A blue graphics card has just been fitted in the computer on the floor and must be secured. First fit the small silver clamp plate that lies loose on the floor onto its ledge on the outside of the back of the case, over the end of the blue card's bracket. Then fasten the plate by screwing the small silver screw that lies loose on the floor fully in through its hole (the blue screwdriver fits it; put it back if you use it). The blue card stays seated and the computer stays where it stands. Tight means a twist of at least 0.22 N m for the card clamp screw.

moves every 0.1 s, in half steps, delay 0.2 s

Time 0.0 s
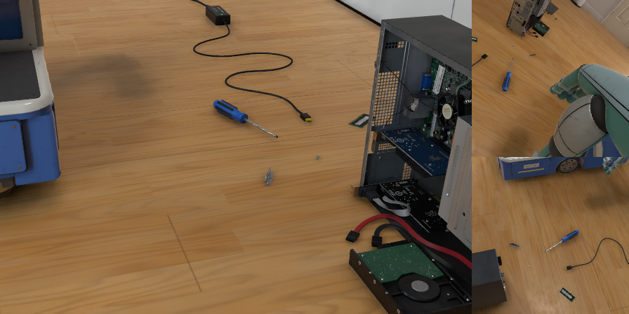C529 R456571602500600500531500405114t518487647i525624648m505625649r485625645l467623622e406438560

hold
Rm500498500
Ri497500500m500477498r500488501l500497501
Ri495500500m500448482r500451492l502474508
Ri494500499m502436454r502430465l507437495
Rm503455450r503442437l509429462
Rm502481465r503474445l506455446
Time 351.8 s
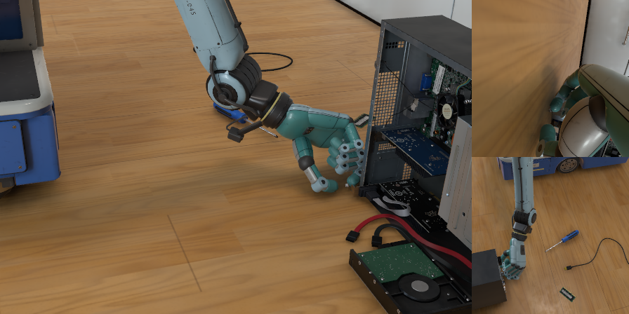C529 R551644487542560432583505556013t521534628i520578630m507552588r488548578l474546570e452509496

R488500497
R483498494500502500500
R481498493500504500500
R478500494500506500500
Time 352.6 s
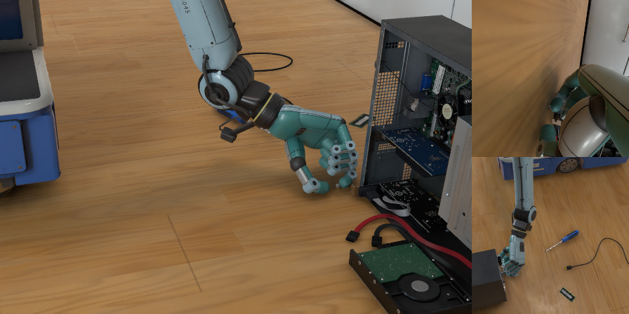C529 R546644486540560431584505553013t521534628i520578630m507552588r488548578l474546570e452506497

hold
R496500500
hold
hold
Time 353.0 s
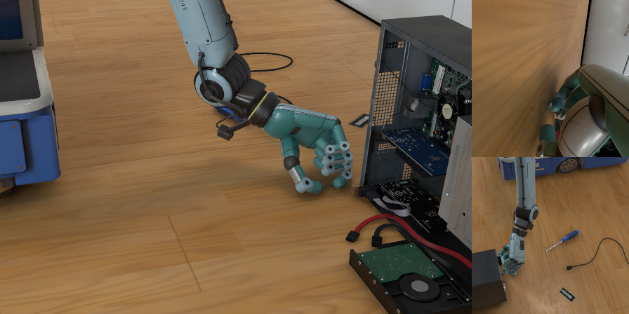C529 R544644485537560429587506550013t521534628i520578630m507552588r488548578l474546570e453506498

R498484499508508498500t500503500i500497499
R497470498518514494500t500501500i500498499
R492464498529522492500t500503499i501496498m500500497r500500497l501501497
R488468500534528490500t500501500i500498500m500501500r500500501l500500501
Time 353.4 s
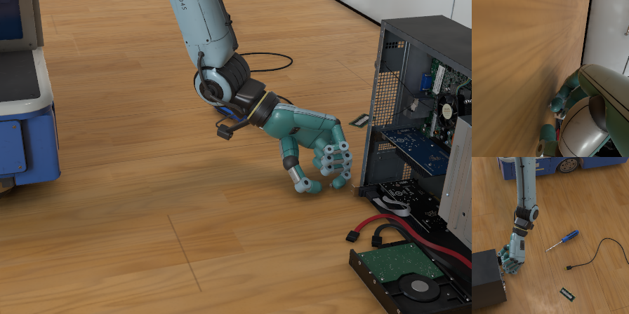C529 R543643485536561429588505548011t521536628i521577630m507551588r488548578l474546570e454503498

R482476503536532492500t500499500i500499500m500500501r500500501l500500501e503460502
R483478504537532490500t500502499i500498499m500500499r500501499l500500499e501464503
R482482506539534491500t500501500i500499500m500500501r500501500l501500500
R485482505539534491500i500499500
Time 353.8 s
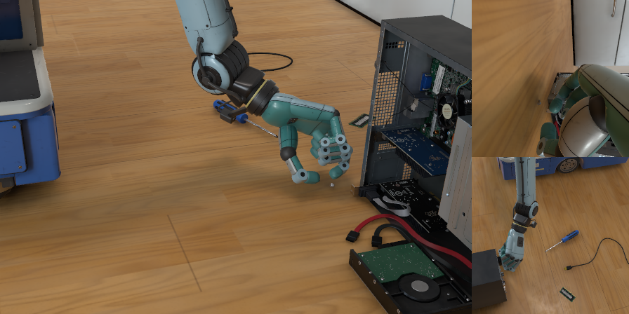C529 R541639485530571437593493535009t521536628i521575629m507551588r488548579l474546571e455496498

R487484506537534490500t500499501i500500501r500499501
R487484506537534490500t500500501
R487486506538534488500t500503499i500497499m500500497r500500497l500501498
R490486505538534488500t500501500i499500500m500500501r500500501l500500501
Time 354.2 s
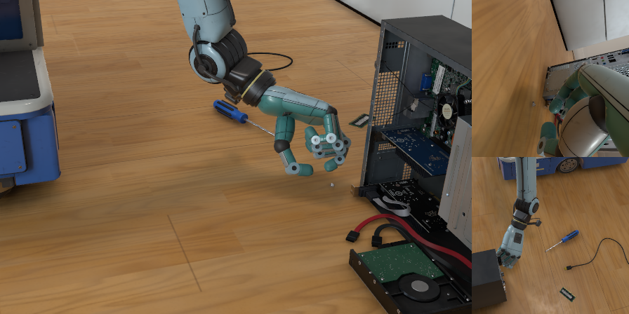C529 R539636487523582448597482516008t521537628i521575630m507551588r488548578l475546570e455492499

R490490505538534488500i500501500m500500501r500500501l500500501
R492490505536534487500t500499501
R495494504536534487500
R498494503536534487500t500499500
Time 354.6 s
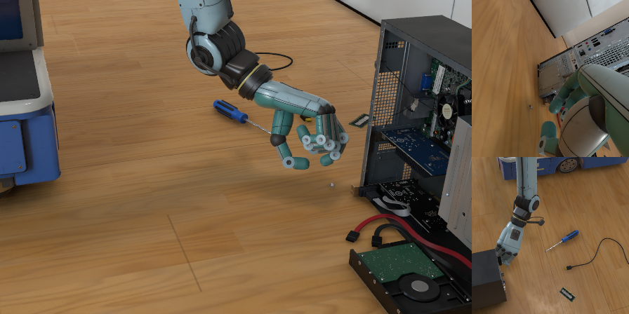C529 R537635488521590462597475493007t521539628i521575630m507551588r488548579l475546571e455488499

R500498504536534487500
R501500503536534487500
R503500502536534487500
R503502502536534487500
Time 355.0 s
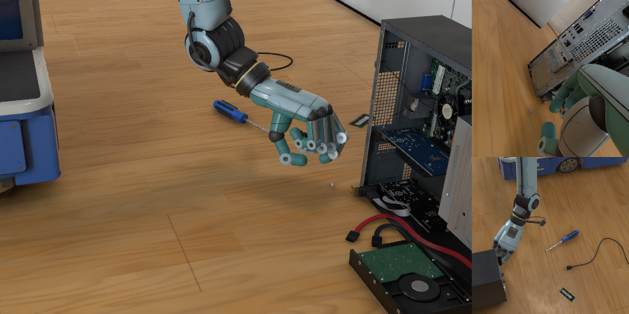C529 R536635490521595476591472471008t521538628i521575630m507551588r488548579l475546571e454488498

R504506500534534486500
R508506502534534486500
R507510500534534486500
R509512501534534486500e483524494
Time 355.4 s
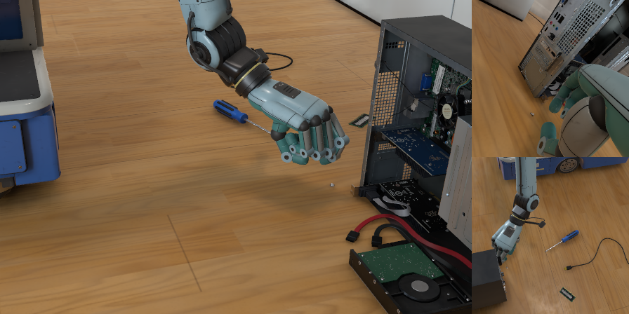C529 R537635491525596490582473450008t521538628i521575630m507551588r488548579l475546571e453489498

R510514499534536486500
R511514497536536484500
R514514497536536484500
R512518496533536485500e496528495
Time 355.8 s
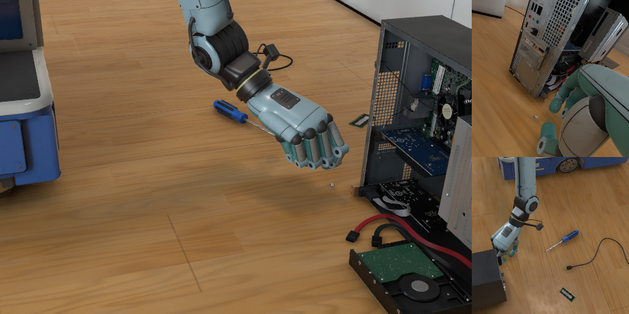C529 R539637491532595503569479431008t521538628i521575630m507551588r488548579l475546571e451493497

R515518495533536485500e504526498
R515520495533536485500e504526498
R513520494533536485500
R513520494533534485500
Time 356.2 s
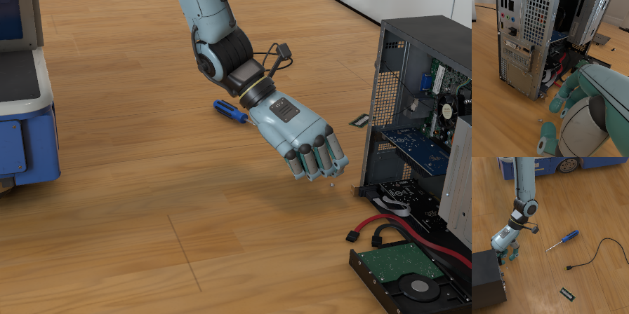C529 R541639491541590513553488416008t521538628i521575630m507551588r488548579l475546571e450497496

R510512495523526489500e499520497
hold
R503502499
hold
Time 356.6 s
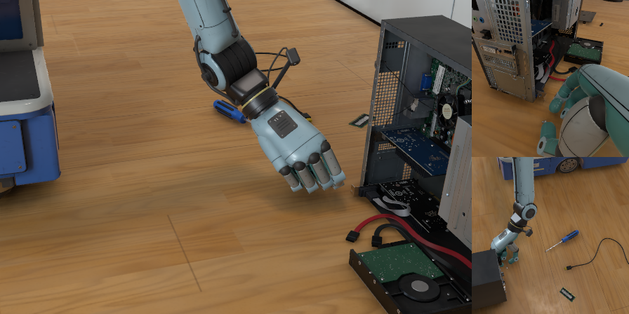C529 R544642490550584519538499407008t521538628i521575630m507551588r488548579l475546571e450501495

hold
hold
R502504501
R503508499
R504512500
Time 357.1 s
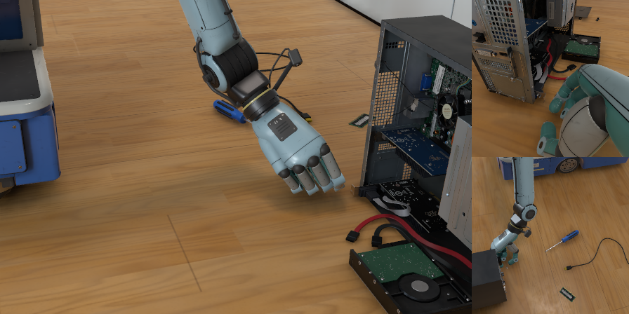C529 R544642490551584520536500407008t521538628i521575630m507551588r488548579l475546571e450501495

R504514500
hold
R503506502
hold
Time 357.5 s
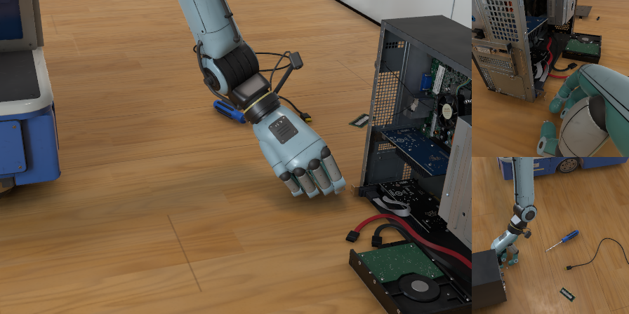C529 R545644490551584520536500407008t521538628i521575630m507551588r488548579l475546571e450503495

hold
hold
R501500498500486500500e503496488
R502500497500472500500e504492474
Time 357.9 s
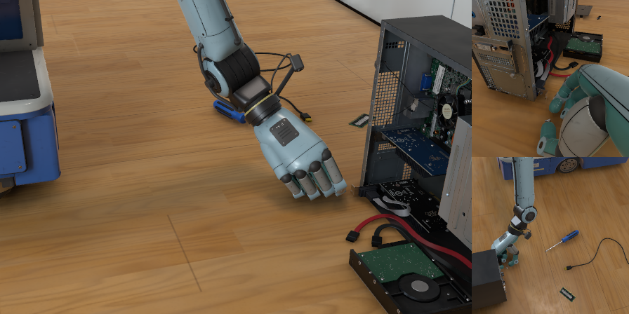C529 R545645491551584520536500407008t521538628i521575630m507551588r488548579l475546571e450504495

R503502495500462500500e504490463
R503502495500460500500e505492458
R500502496502468501500e501494468
R499502497e501496479
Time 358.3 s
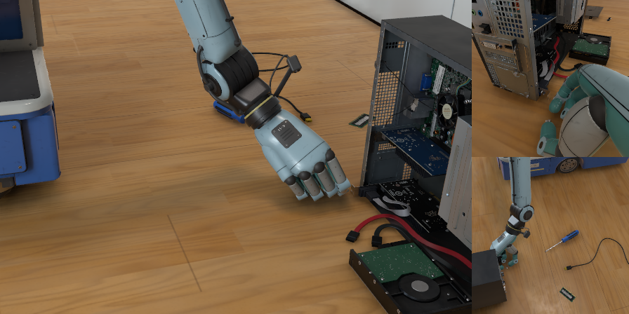C529 R546645491548584526548500412008t521538628i521575630m507551588r488548579l475546571e451503491

hold
hold
hold
hold
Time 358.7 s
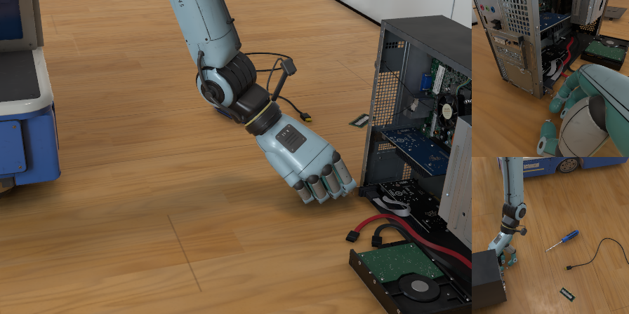C529 R545645491544584531557500418008t521538628i521575630m507551588r488548579l475546571e451502489

hold
R501500498
hold
hold
R500500500
hold
R500502500
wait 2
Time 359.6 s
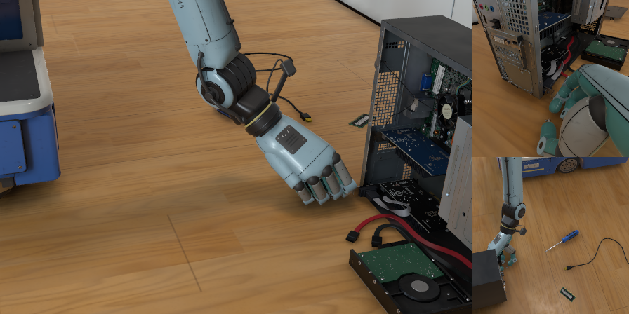C529 R545645490544584532558501418008t521538628i521575630m507551588r488548579l475546571e451502489

hold
hold
R500500500
R500502500
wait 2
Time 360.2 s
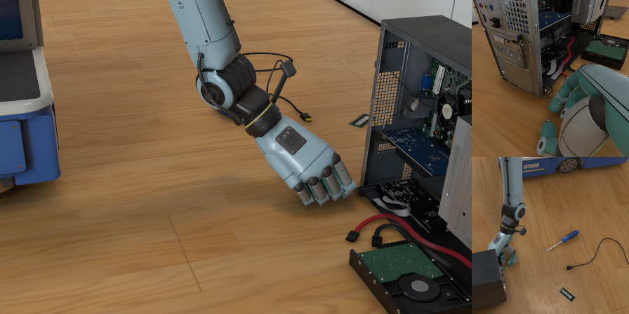C529 R545646490544584532558500418008t521538628i521575630m507551588r488548579l475546571e451503488

hold
Rt500501500i500499500
Rt500504500i500496500
hold
Rt500503500i500496500
Rt500502500i501496500
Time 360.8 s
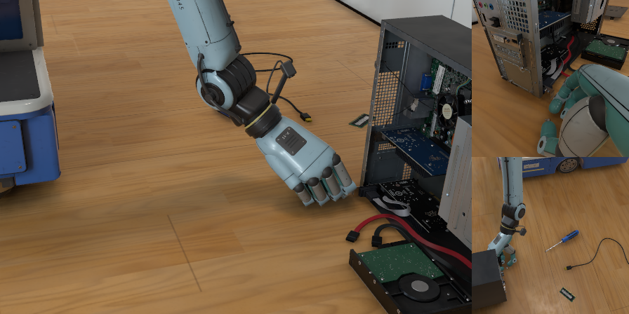C529 R545646490544584532558500418003t521541628i521572630m507551588r488548579l475546571e450503488

Rt500502500i501496500
Rt500503500i501495500
Rt500503500i500495500
Rt500504500i500495500
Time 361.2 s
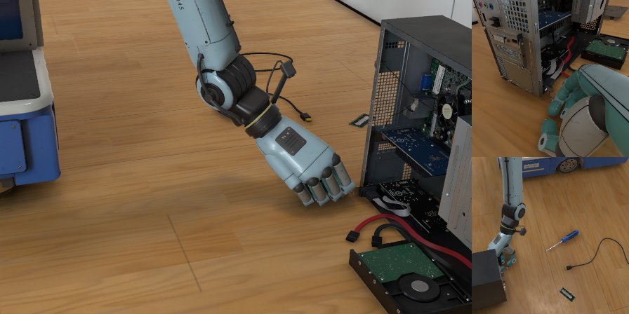C529 R545646490544584532558500418000t521543628i522568630m507551588r488548579l475546571e450503488

Ri500495500
Rt499504500
Rt500500499i501498499
Rt500503497i501497497m500501498r500500497l500500498
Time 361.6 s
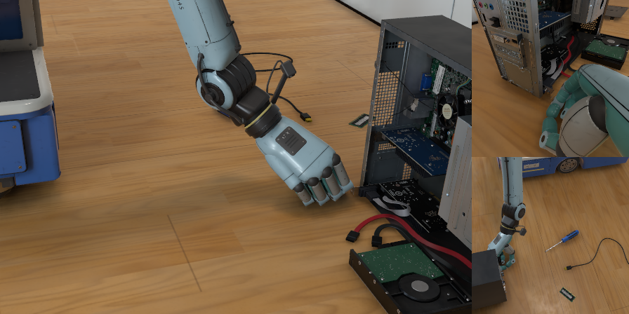C529 R545646490544584532558500418000t521546629i522564631m507551588r488548579l475546571e451503488

Ri501496497m500500496r500500496l501500497
Rt500503498i500497498
Rt500503499i500497499m500500496r500500496l501501497
Rm500500497r500501497
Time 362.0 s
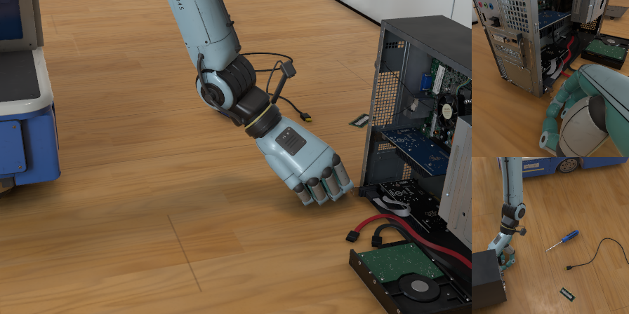C529 R545646490544584532558501418000t521545628i523563630m508552585r489548575l475547568e450503488

R500498500m500501497l500501498
R500496500
R500494500
R500492500
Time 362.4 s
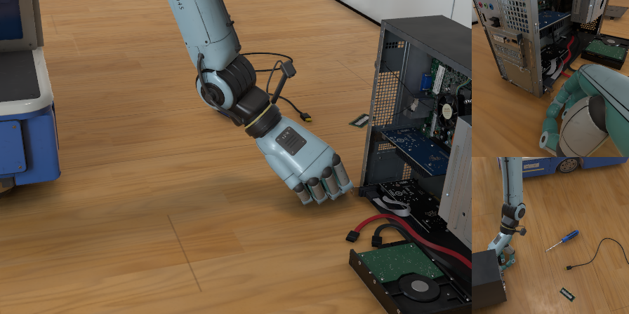C529 R545646490544584532558501418000t521545628i522563630m508552581r489548573l475548566e451503488

R500490500
hold
hold
hold
